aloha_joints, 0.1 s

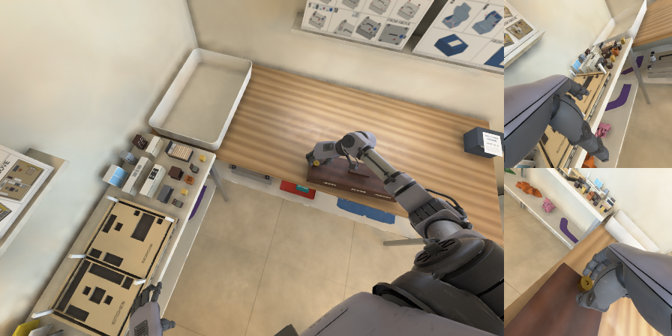R joints -8 43 84 76 -58 -66, 375 -468 892, -1 -2 -100, 66 75 -2, 34, tips 15 22 124, 23 71 125, 5 71 125, -11 40 66, -27 37 60. L joints -52 0 139 0 -43 0, 223 271 1000, 12 0 -99, -99 0 -12, 96, tips 15 12 123, 26 -105 124, 5 -106 125, -16 -106 122, -40 -102 103. Torso joints 642. Base. Head -31 68. Camera 209 -30 1731, 33 -20 -92, -52 -85 0
[-0.901, 0.003, 2.418, 0.000, -0.747, 0.000, 1.00, 0.015, 0.012, 0.123, 0.026, -0.105, 0.124, 0.005, -0.106, 0.125, -0.016, -0.106, 0.122, -0.040, -0.102, 0.103, -0.140, 0.748, 1.465, 1.333, -1.015, -1.146, 0.35, 0.015, 0.022, 0.124, 0.023, 0.071, 0.125, 0.005, 0.071, 0.125, -0.011, 0.040, 0.066, -0.027, 0.037, 0.060, 0.642, 0.000, 0.000, 0.000, -0.548, 1.179]

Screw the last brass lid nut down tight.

[-0.901, 0.006, 2.418, 0.000, -0.748, 0.004, 1.00, 0.015, 0.012, 0.123, 0.026, -0.105, 0.124, 0.005, -0.106, 0.125, -0.016, -0.106, 0.122, -0.040, -0.102, 0.103, 0.100, 0.682, 1.224, 1.339, -1.434, -1.662, 0.36, 0.014, 0.022, 0.124, 0.023, 0.071, 0.125, 0.005, 0.071, 0.125, -0.012, 0.040, 0.065, -0.027, 0.037, 0.060, 0.642, 0.000, 0.000, 0.000, -0.545, 1.179]
